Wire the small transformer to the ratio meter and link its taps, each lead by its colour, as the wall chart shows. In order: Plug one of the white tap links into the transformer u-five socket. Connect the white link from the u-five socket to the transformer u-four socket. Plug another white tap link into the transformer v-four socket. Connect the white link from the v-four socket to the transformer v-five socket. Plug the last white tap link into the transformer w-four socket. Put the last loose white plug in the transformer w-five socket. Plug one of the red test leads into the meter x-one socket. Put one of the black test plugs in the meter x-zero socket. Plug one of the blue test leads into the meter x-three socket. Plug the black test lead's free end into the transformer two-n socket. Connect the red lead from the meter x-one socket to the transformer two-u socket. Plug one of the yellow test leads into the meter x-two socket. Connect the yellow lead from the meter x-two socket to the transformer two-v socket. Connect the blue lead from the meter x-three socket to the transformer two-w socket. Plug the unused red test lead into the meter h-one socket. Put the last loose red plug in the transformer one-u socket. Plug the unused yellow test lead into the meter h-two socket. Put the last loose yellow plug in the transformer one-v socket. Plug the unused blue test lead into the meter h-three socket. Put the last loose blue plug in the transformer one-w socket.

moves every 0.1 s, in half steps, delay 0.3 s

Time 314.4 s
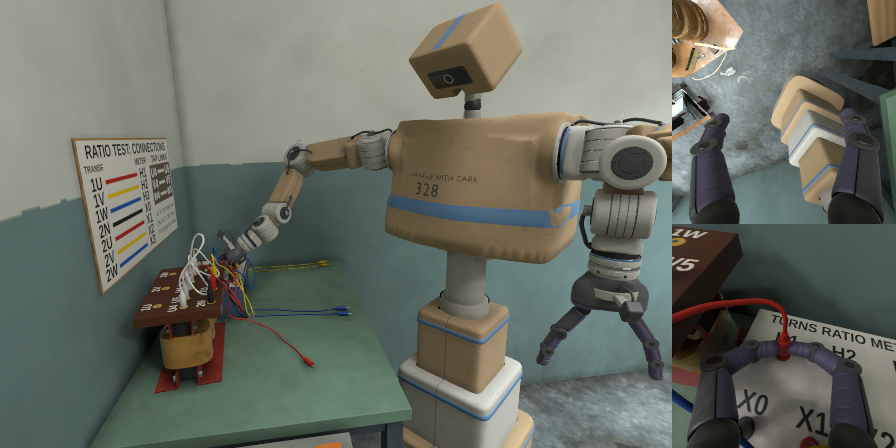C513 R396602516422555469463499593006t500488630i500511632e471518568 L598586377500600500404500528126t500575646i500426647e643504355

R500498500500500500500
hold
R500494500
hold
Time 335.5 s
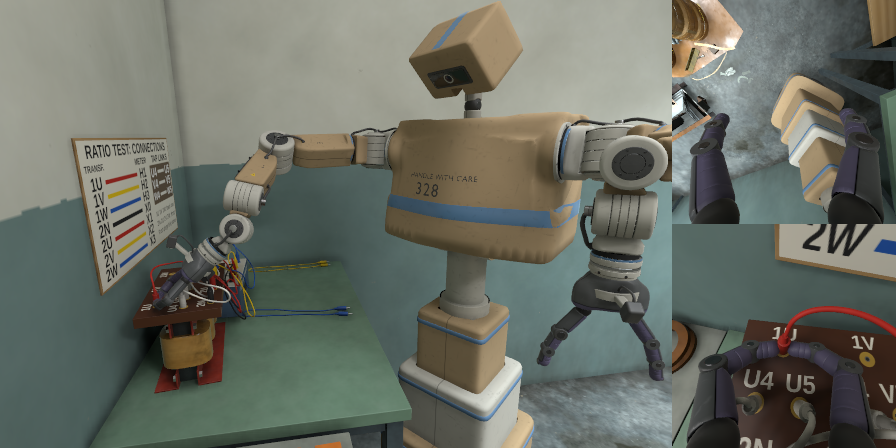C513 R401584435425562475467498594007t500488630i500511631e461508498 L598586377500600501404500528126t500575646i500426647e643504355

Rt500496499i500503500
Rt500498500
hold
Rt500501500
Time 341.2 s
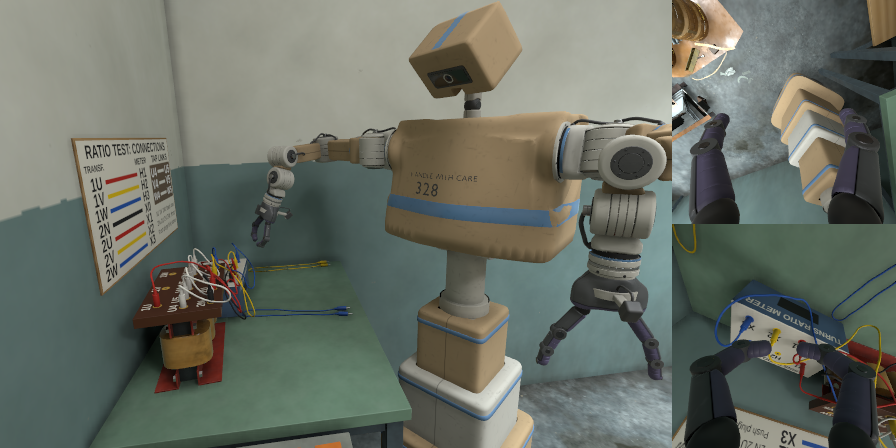C513 R432587550461592503538519409026t500479630i500521630e491509587 L598586377500600500404500528126t500575646i500426647e643504355

R515524559502554497500
R515522556502554497500
R516522557504554498500
R518520556503554499500
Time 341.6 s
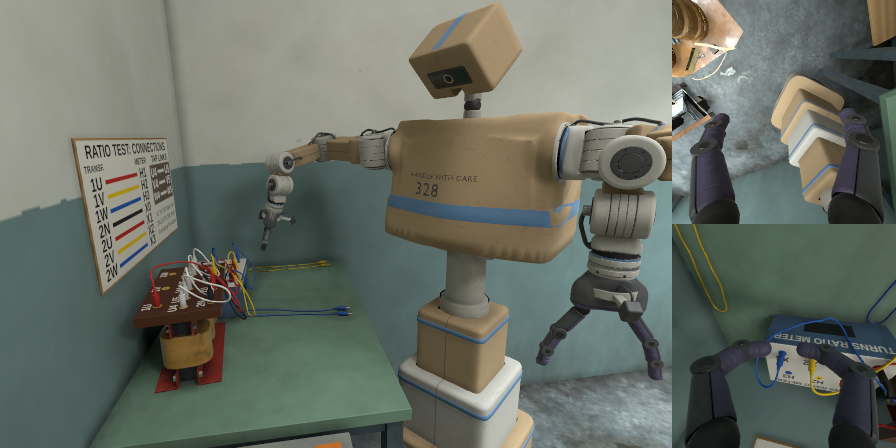C513 R434593562468593515506518402026t500479630i500521630e491509587 L598586377500600500404500528126t500575646i500426647e643504355

R519520554504552501500
R521520554504554501500
R526520554506554502500
R529518554507554505500
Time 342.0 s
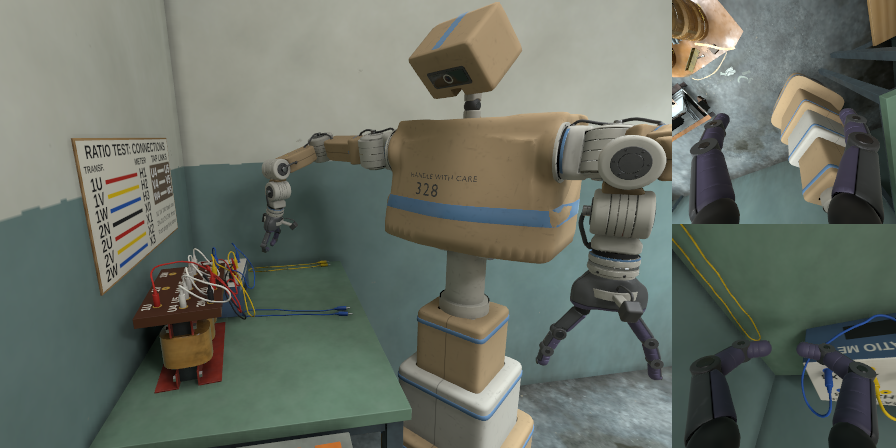C513 R437598574478594528467520408026t500479630i500521630e489508586 L598586377500600500404500528126t500575646i500426647e643504355

R531516550507554505500
R532516549508552503500
R532516549509552504500
R534514545511552505500
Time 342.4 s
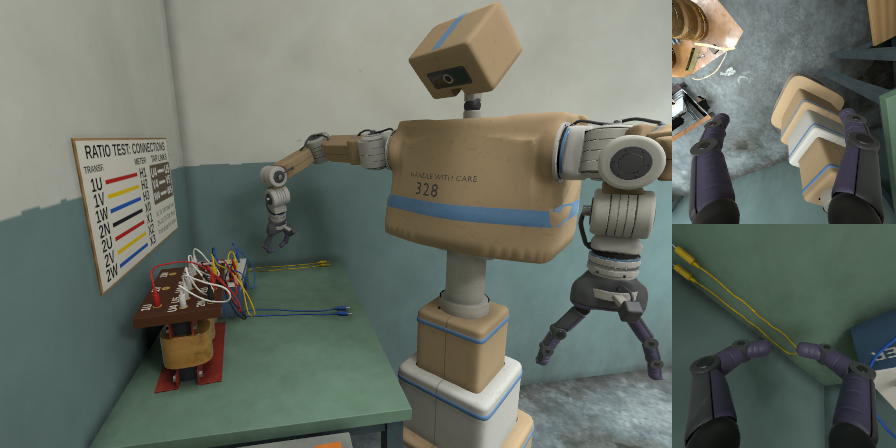C513 R443603586489592538434522429026t500479630i500521630e487509584 L598586377500600500404500528126t500575646i500426647e643504355

R537512545511554505500
R539512542511552505500
R542510538513552506500
R544510538514552507500
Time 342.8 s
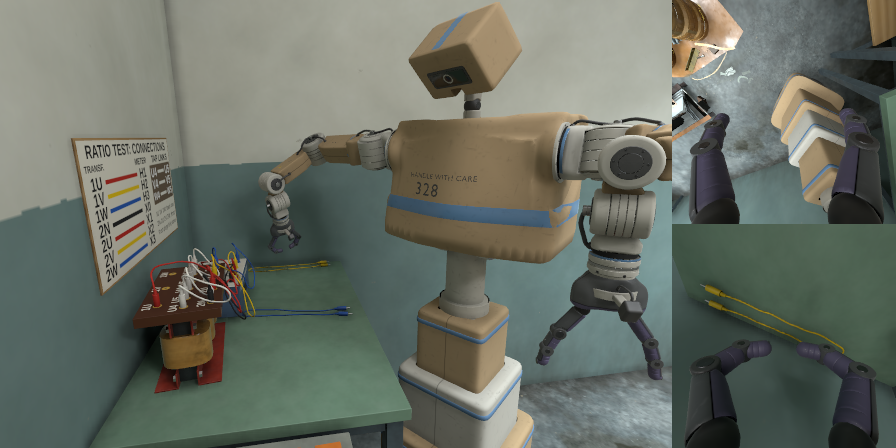C513 R450607596503589546411523461026t500479630i500521630e484510582 L598586377500600500404500528126t500575646i500426647e643504355

R544512535514552507500
R548514533514552507500
R548516528514550507500
R549520524514550507500
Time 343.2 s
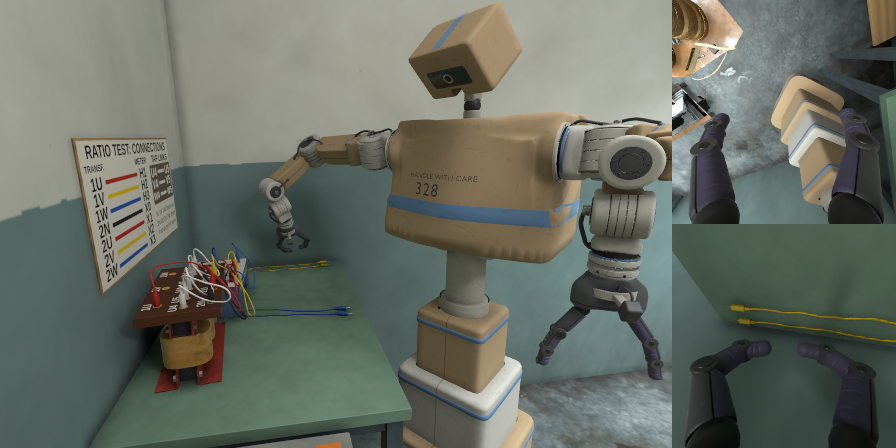C513 R459610605518585550402521500026t500479630i500521630e481511580 L598586377500600500404500528126t500575646i500426647e643504355

R550522522516550509500
R551524518516550509500
R549524517516548509500
R541518514514540507500
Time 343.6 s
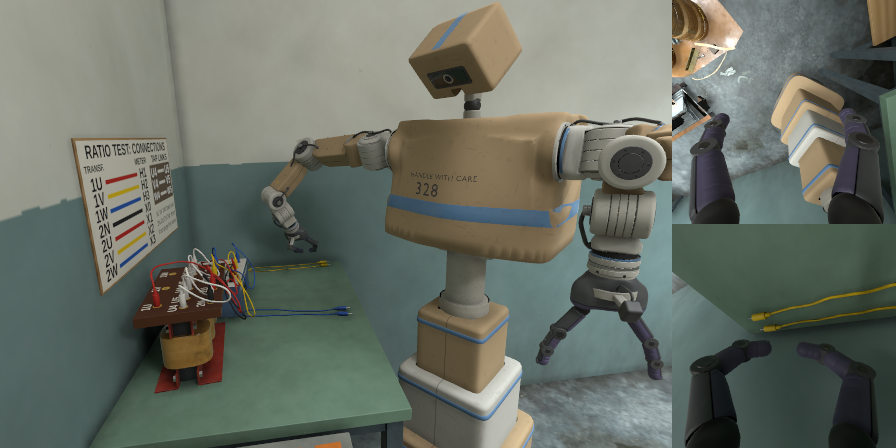C513 R469614611532581550408513538026t500479630i500521630e478514577 L598586377500600500404500528126t500575646i500426647e643504355

R534514511510530507500
R523508506505518503500
R512502503503510502500
R506498502
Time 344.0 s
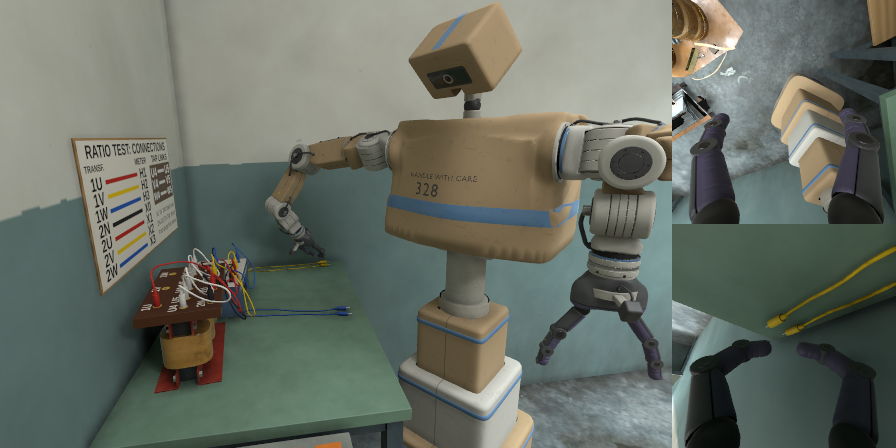C513 R478619614543577547425502566026t500479630i500521630e474518572 L598586377500600500404500528126t500575646i500426647e643504355

R504498501
hold
hold
hold
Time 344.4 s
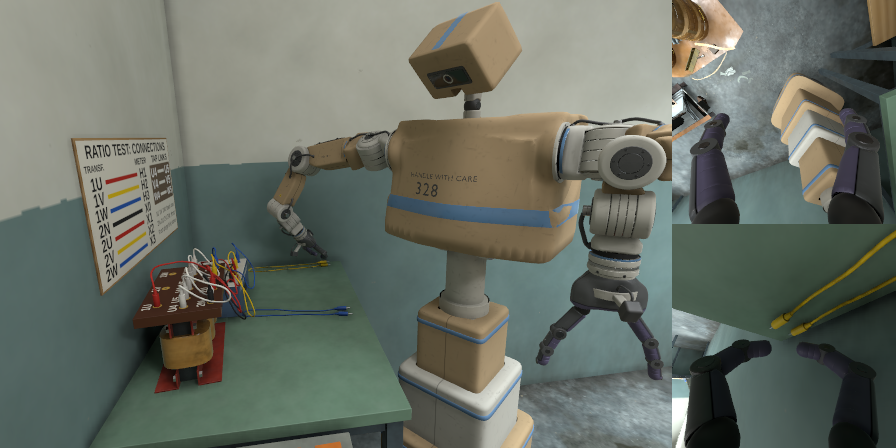C513 R480620615545577545429500571026t500479630i500521630e474519572 L598586377500600500404500528126t500575646i500426647e643504355

hold
hold
R503496499
R504496498
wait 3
R507504505500502500500t500498500i500502500
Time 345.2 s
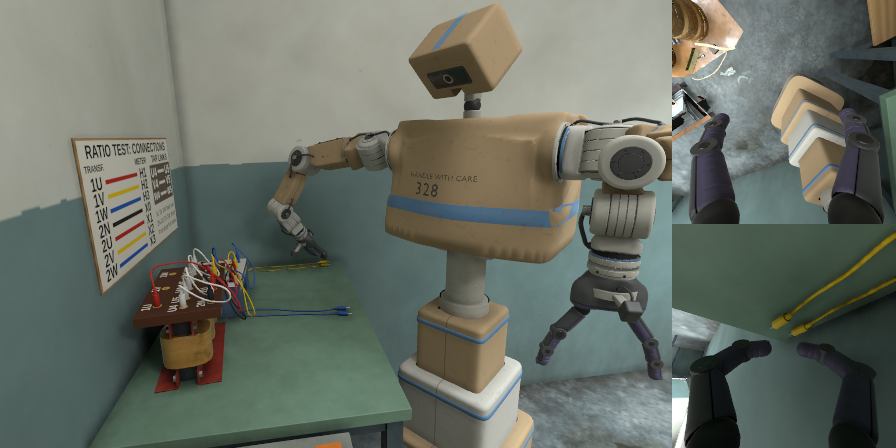C513 R481620614545577545429500571026t500479630i500521630e474519572 L598586377500600500404500528126t500575646i500426647e643504355

R512514508500504500500
R518524510500504500500t500498500
R521532512500504500500
R519532511500504500500e500534490
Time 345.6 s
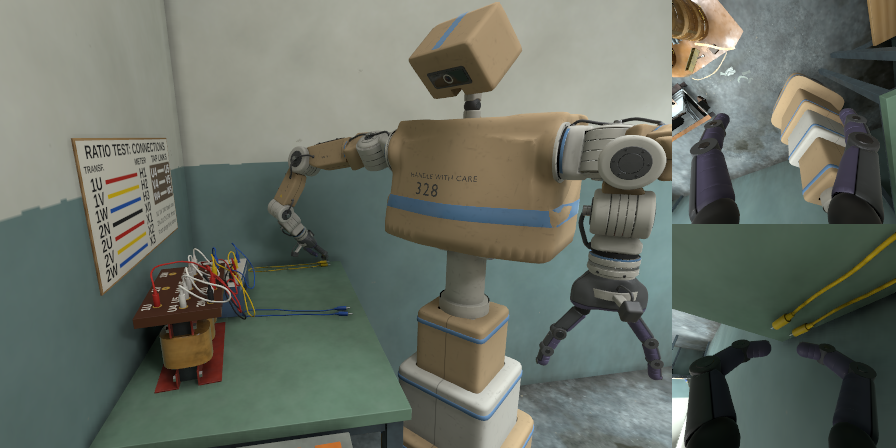C513 R481621615546577545430500571027t500478630i500522630e474519572 L598586377500600500404500528126t500575646i500426647e643504355

R513528506e503532495
R509520504e504526498
R504516501
hold
